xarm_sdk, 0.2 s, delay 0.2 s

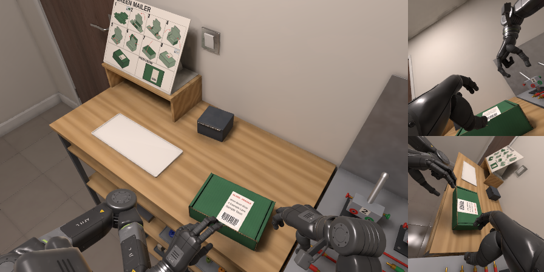R 584 -218 992, 0 0 -100, 38 92 0, 63, tips 15 8 124, 24 86 125, 6 85 125, -10 40 66, -21 39 59. L 476 -58 957, 88 -14 -45, -46 -6 -89, 62, tips 15 -8 124, 23 -85 125, 6 -86 126, -10 -40 66, -21 -39 59. Base. Camera 212 -245 1686, 53 44 -73, 64 -77 0
right.set_servo_cartesian([583.5, -218.0, 991.6, 179.8, -0.1, 157.5])
right.set_gripper_position(554)
right.move_thumb(15.4, 7.8, 124.2)
right.move_index(24.2, 85.5, 125.0)
right.move_middle(6.2, 85.2, 125.4)
right.move_ring(-9.7, 40.3, 65.7)
right.move_little(-21.3, 39.1, 59.3)
left.set_servo_cartesian([475.6, -57.7, 957.2, -116.9, -6.7, -95.3])
left.set_gripper_position(552)
left.move_thumb(15.1, -8.1, 124.2)
left.move_index(23.5, -85.1, 125.4)
left.move_middle(6.5, -85.8, 125.6)
left.move_ring(-9.9, -40.2, 66.1)
left.move_little(-21.0, -39.5, 59.3)
base.move(0.0, 0.0, 0.0)

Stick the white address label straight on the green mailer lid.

right.set_servo_cartesian([584.4, -233.3, 995.6, 179.9, -0.1, 155.0])
right.set_gripper_position(556)
right.move_thumb(15.4, 7.7, 124.2)
right.move_index(24.2, 85.7, 125.0)
right.move_middle(6.1, 85.3, 125.4)
right.move_little(-21.1, 39.1, 59.4)
left.set_servo_cartesian([476.1, -57.4, 956.7, -117.0, -6.7, -95.3])
left.move_thumb(15.1, -8.0, 124.2)
left.move_index(23.4, -85.9, 125.3)
left.move_middle(6.4, -85.9, 125.6)
left.move_ring(-10.0, -40.1, 65.8)
left.move_little(-20.7, -39.5, 59.2)
base.move(0.1, 0.0, 0.0)
